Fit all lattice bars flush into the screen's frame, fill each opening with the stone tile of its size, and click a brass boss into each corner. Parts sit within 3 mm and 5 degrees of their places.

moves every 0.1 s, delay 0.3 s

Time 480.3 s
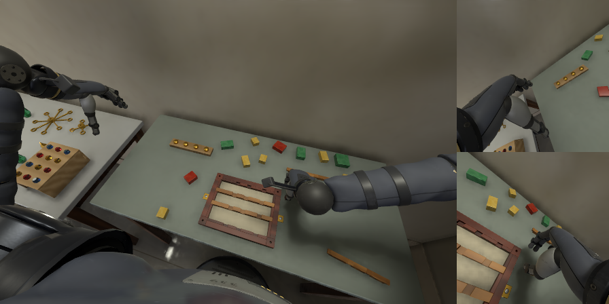C553 R557641315499600500530500595034t515522624i523571625m506571625r491540566l479539560e621553270 L413588347500600500472500404096t515512623i521394624m504394625r487393622l472396602e378593272

R561501498e520501442
R556504498e513500452
R550508498e507501465
R538513499500500500500e503504479
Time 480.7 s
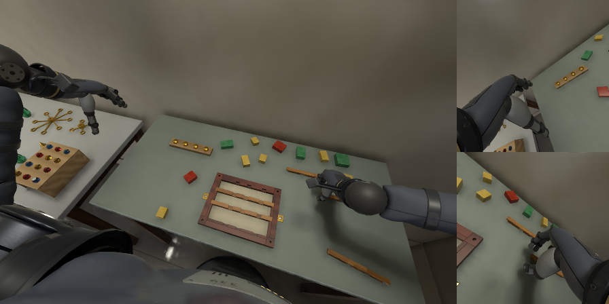C553 R584641314500600500529500596034t515522624i523571625m506571625r491540566l479539560e634556243 L413587347500600500472500404096t515512623i521394624m504394625r487393622l472396602e377593273

R524519499e501510489
R512517500
R505508500
hold
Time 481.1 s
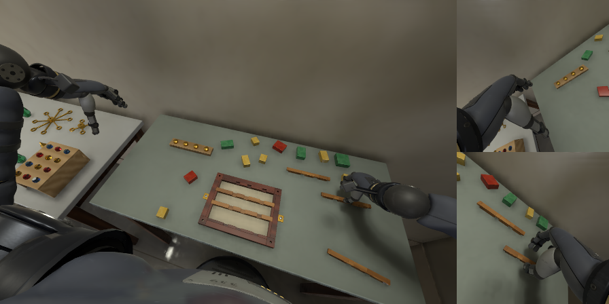C553 R603646313499600500529500596034t515522624i523571625m506571625r491540566l479539560e637558232 L413587347500600500472500404096t515512623i521394624m504394625r487393622l472396602e378592273

hold
hold
R499509500t500505500i500496500m500495500
R498516499500499500500
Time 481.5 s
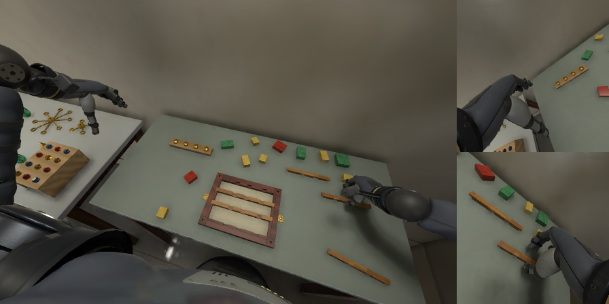C553 R605649313500600500529500596034t515522624i523571625m506571625r491540566l479539560e637559231 L413587347500600500472500404096t515512623i521394624m504394625r487393622l472396602e378592273

R498516499i500496500m500495500
R499511500t500504500i500496500m500495500
R500505500t500504500i500496500m500495500
Ri500496500m500495500
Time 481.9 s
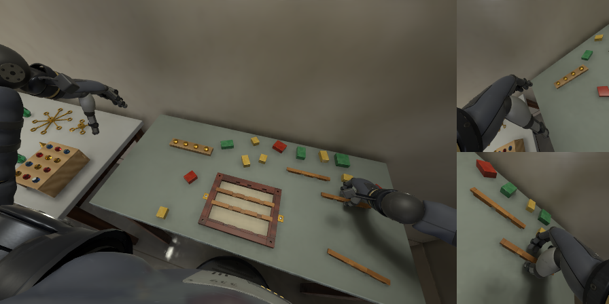C553 R605654313500600500528500596025t515527624i523567625m506566625r491540566l479539560e636561233 L413587347500600500472500404096t515512623i521394624m504394625r487393622l472396602e378592273

Rt500504500i500496500m500494500
Rt500504500i500496500m500494500
R500500500t500504500i500496500m500494500
Rt500499500i500496500m500500499
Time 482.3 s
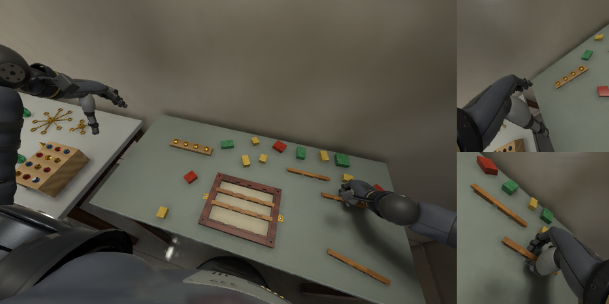C553 R605655313500600500528500596015t515531624i523563625m506560626r491540566l479539560e636562234 L413587347500600500472500404096t515512623i521394624m504394625r487393622l472396602e378592273

Ri500495500
Ri500495500
Rt500507498i500499499m500496499
Rt501516496i499497498m500492498r500500498l500500498
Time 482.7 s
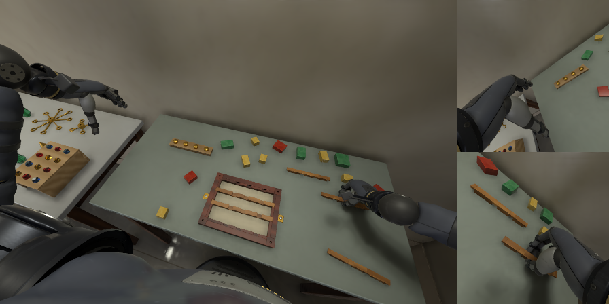C553 R605655313500600500528500596013t515531625i524558626m506558625r491540566l479539560e636562234 L413587347500600500472500404096t515512623i521394624m504394625r487393622l472396602e378592273

Rt502520494i499495497m499491497r500500497l502498499
Rt502517494i499493497
Rt501516495m499491496l502498499
Rl501498500
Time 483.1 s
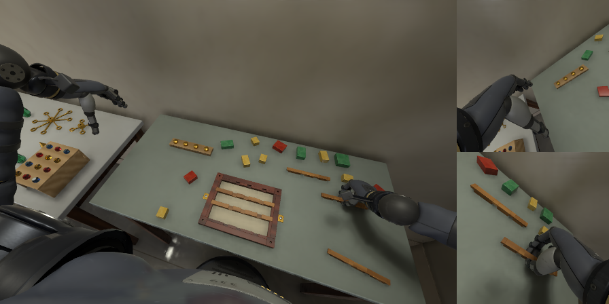C553 R605655313500600500528500596009t515533624i524558625m507557626r491540565l479539558e636562234 L413587347500600500472500404096t515512623i521394624m504394625r487393622l472396602e378592273

Rl501498501
hold
hold
hold
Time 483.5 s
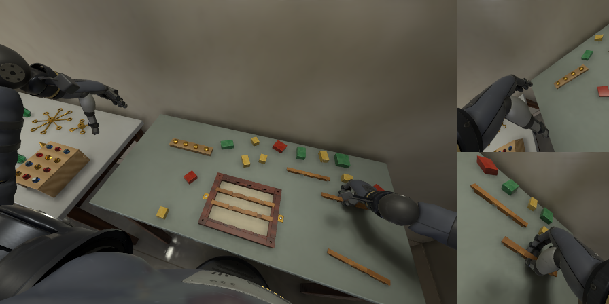C553 R605655313500600500528500596009t515533624i524558625m506557625r491540564l481535559e636562234 L413587347500600500472500404096t515512623i521394624m504394625r487393622l472396602e378592273

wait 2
R500492500
R499484500500501500500
R494475499500506500500
R486471498499512500500
R469476497499520500500
R452486495500527500500
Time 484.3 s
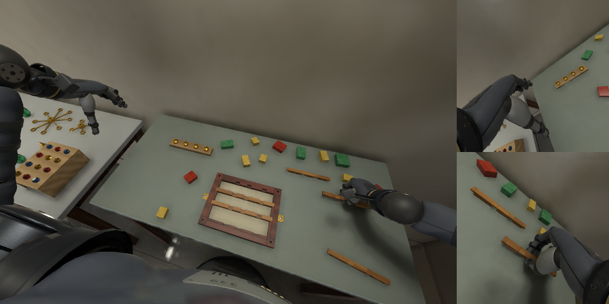C553 R604651313500600500530500595009t515533624i524558625m506557625r491540564l481535559e636560232 L413587347500600500472500404096t515512623i521394624m504394625r487393622l472396602e378592273

R444494494500531499500e480518563
R442498494500532499500e469522572
R441500494499532500500e459529570
R441500493499533500500e451522569
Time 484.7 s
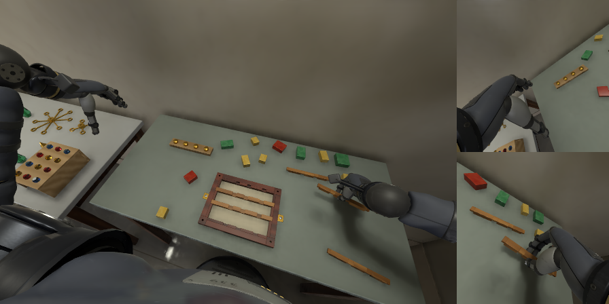C553 R589642311499600500559500581009t515533624i524558625m506557625r491540564l481535559e632563248 L413587347500600500472500404096t515512623i521394624m504394625r487393622l472396602e378592273

R441501492499533500500e441509569
R441500494500532500500e436500562
R442501494500532500500e435498551
R443502494499532500500e436496541
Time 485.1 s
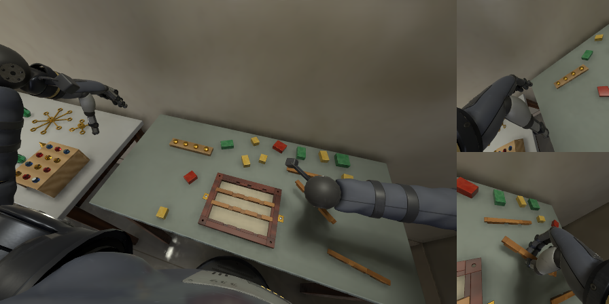C553 R568642308499600500587501549009t515533624i524558625m506557625r491540564l481535559e618571270 L413588347500600500472500404096t515512623i521394624m504394625r487393622l472396602e378592273

R448504493499529500500e441495531
R455507494500525500500e448494522
R468513496500520500500e462498513
R481517498500514501500e477506505
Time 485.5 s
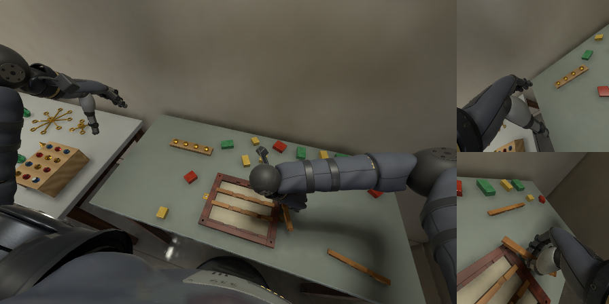C553 R540642305500600500600500498009t515533624i524558625m506557625r491540564l481535559e585570295 L413587347500600500472500404096t515512623i521394624m504394625r487393622l472396602e378592273

R492513498500507501500
hold
R500500500
hold
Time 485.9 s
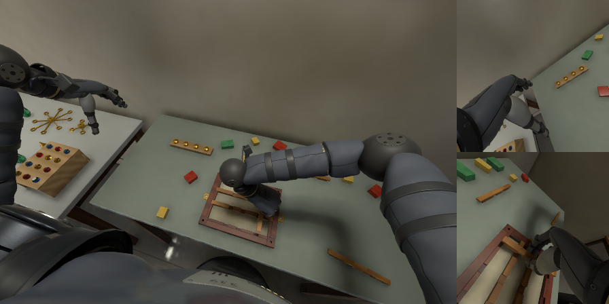C553 R528648304500600500596500472009t515533624i524558625m506557625r491540564l481535559e574571299 L413588347500600500472500404096t515512623i521394624m504394625r487393622l472396602e378592273

R501500500499500500500
R505501500497499500500
R509502499496498500500
R508502499
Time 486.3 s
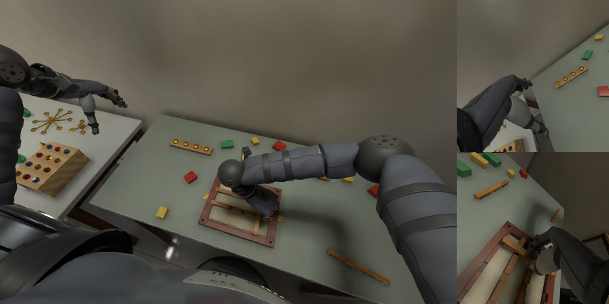C553 R527648304500600500596500472009t515533624i524558625m506557625r491540564l481535559e573571299 L413587347500600500472500404096t515512623i521394624m504394625r487393622l472396602e378592273

R503502499
R500503499
R499504500
R500504500
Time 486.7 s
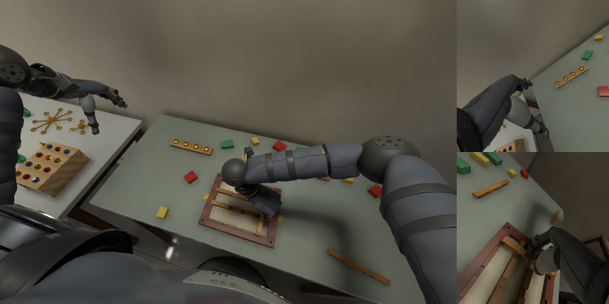C553 R530649303500600496596499473009t515533624i524558625m506557625r491540564l481535559e575571298 L413587347500600500472500404096t515512623i521394624m504394625r487393622l472396602e378592273

hold
R501501501
R501501503
R502501503
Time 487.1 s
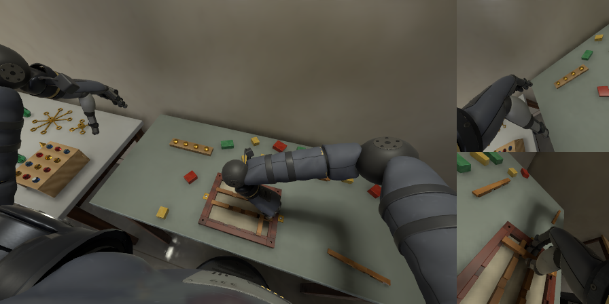C553 R530650303500600496596499473009t515533624i524557625m506557625r491540564l481535559e575572298 L413588347500600500472500404096t515512623i521394624m504394625r487393622l472396602e378592273

R501501503
R500502501
R499502498
hold
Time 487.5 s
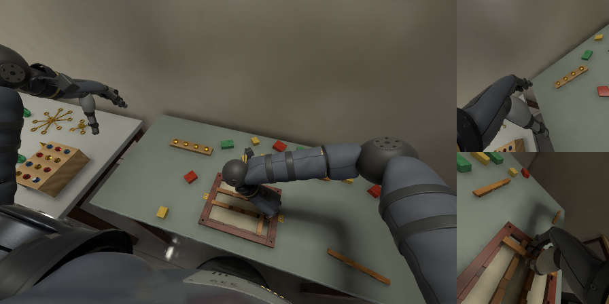C553 R531651304500600496596499473009t515533624i524557625m506557625r491540564l481535559e575572298 L413587347500600500472500404096t515512623i521394624m504394625r487393622l472396602e378592273

hold
R500500499
hold
hold
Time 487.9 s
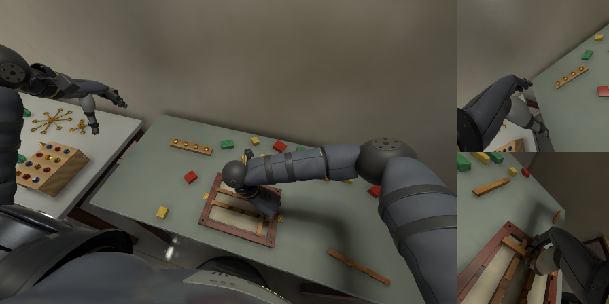C553 R530651303500600496596499473009t515533624i524557625m506557625r491540564l481535559e575573298 L413588347500600500472500404096t515512623i521394624m504394625r487393622l472396602e378592273

hold
R498502501499500496500
R497504502498500493500
R496503502498500493500
R496501502498500494500e487509500
R497502502e493512498
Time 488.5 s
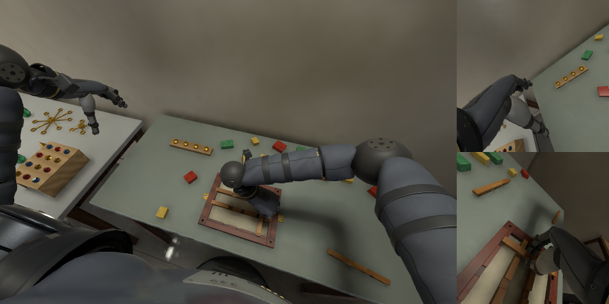C553 R530652304505600495596493474009t515533624i524557625m506557625r491540564l481535559e571574299 L413587347500600500472500404096t515512623i521394624m504394625r487393622l472396602e378592273

R499502502e499510497
R499501502500500500500e499503499
R498502502e495497502
R496502502
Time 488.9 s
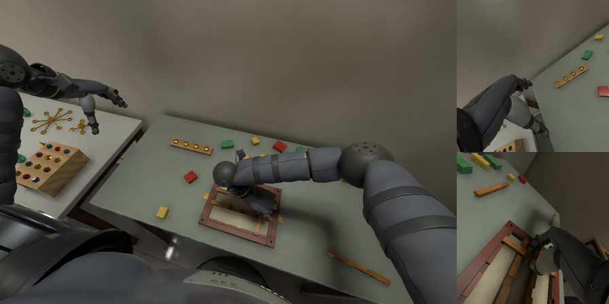C553 R529652304511599493596488474009t515533624i524558625m506557625r491540564l481535559e568577298 L413587347500600500472500404096t515512623i521394624m504394625r487393622l472396602e378592273

R496501502
R499502501501500504500
R501502500502500507500
R502502500503500508500
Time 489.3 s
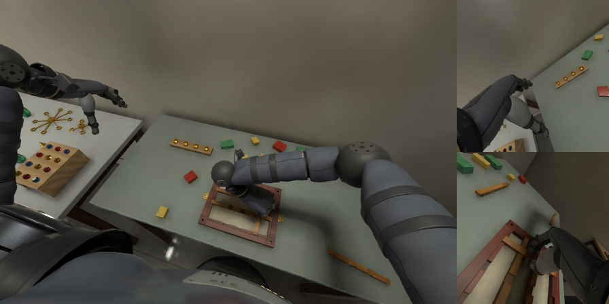C553 R528652305511599492596487474009t515534624i524558625m506558626r491540564l481535559e566576299 L413587347500600500472500404096t515512623i521394624m504394625r487393622l472396602e378592273

R502502499503500507500
hold
R501500500
hold
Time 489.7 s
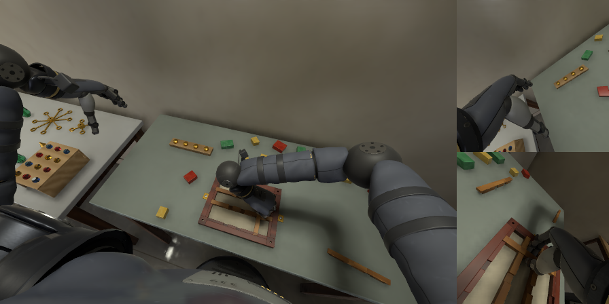C553 R528653304501600496596498474009t515534624i524558625m506558626r491540564l481535559e572576298 L413587347500600500472500404096t515512623i521394624m504394625r487393622l472396602e378592273

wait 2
Rt501512497i499494498m500493497l500499501
Rt500504499i500498499m500498499l500500501
Rt500499500i500501500m500501500l500501500
Rt500498500i500503500m500502500l500501499
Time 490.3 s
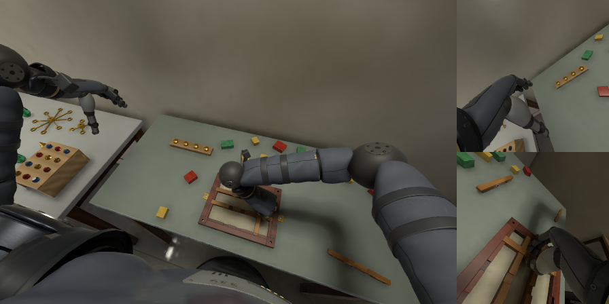C553 R528653304500600496596499474009t515534624i524558625m506558626r491540564l481535559e573576298 L413587347500600500472500404096t515512623i521394624m504394625r487393622l472396602e378592273

Rt500497500i500504500m500503500
Rt500496500i500504500m500504500
Rt500491500i500510501m500511500r500500501l500501500
Rt500493500r500500502
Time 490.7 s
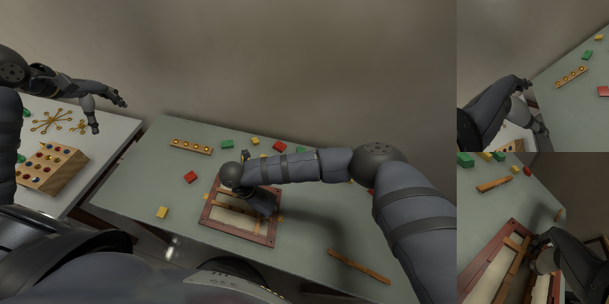C553 R528653304500600496596499474013t515532625i524560625m506559626r491540563l480536559e573576298 L413587347500600500472500404096t515512623i521394624m504394625r487393622l472396602e378592273

Rm500507499l500501500
Ri499503500l500501500
Rr499500501l500501500
Rl500501500
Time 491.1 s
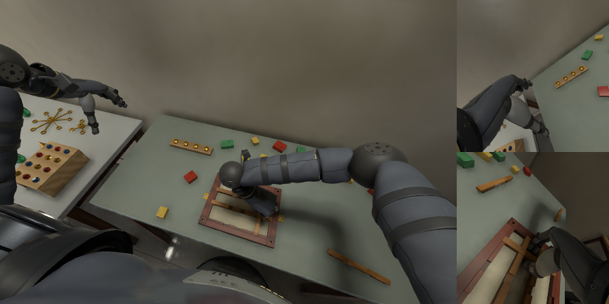C553 R528653304500600496596499474031t515524625i524570626m506570626r491540565l480537559e573576298 L413587347500600500472500404096t515512623i521394624m504394625r487393622l472396602e378592273

Ri500499500l500501500
Ri500499500l500501500
R500499500
R500494500502500501500l500501501
R501486499504501501500e504485503
R505478497503505500500e505475505
R511474493501511500500e513476502
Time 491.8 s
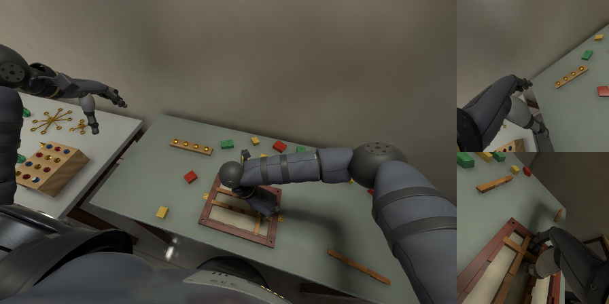C553 R528653304500600496596499474033t515523625i524571626m506571625r490540566l479538559e573575298 L413587347500600500472500404096t515512623i521394624m504394625r487393622l472396602e378592273

R524479485499519500500e526476497
R536486477499527500500e540483489
R543493473500531500500e549492481
R545498472500531500500
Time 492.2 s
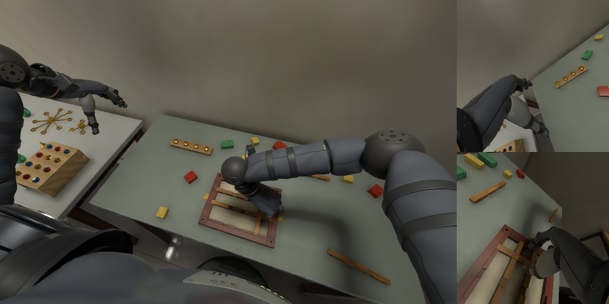C553 R532644302500600500593500463033t515523625i523571626m506571625r490540566l479539560e580565299 L413588347500600500472500404096t515512623i521394624m504394625r487393622l472396602e378592273

R545499472499531500500
R543499472499531500500
R543500472499531500500
R544501472499531500500
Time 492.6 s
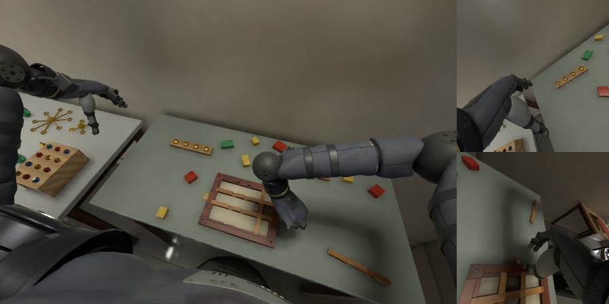C553 R550641291500600501567501426033t515523625i523571626m506571625r490540566l479539560e602562288 L413587347500600500472500404096t515512623i521394624m504394625r487393622l472396602e378592273

R544500472499531500500
R544500472500531499500
R544501473500531499500
R543502473500530500500
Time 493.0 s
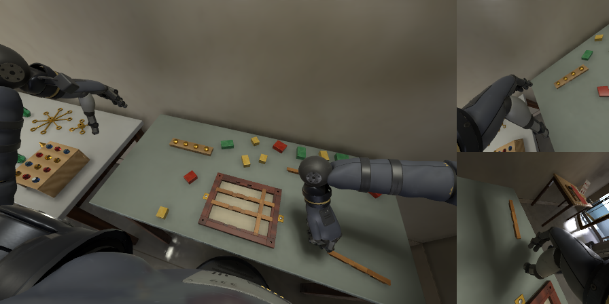C553 R569641279499600500526500403033t515523625i523571626m506571625r490540566l479539560e624561266 L413587347500600500472500404096t515512623i521394624m504394625r487393622l472396602e378592273

R540506474500529500500
R535510477500526500500
R525516484499521500500
R515519491499515499500
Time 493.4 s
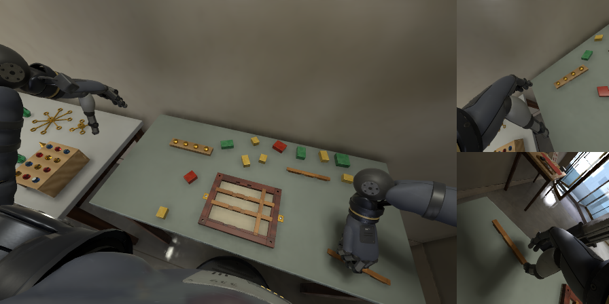C553 R587642267499600500480500402033t515523625i523571626m506571625r490540566l479539560e636559237 L413587347500600500472500404096t515512623i521394624m504394625r487393622l472396602e378592273

R507513497500508499500
hold
hold
hold
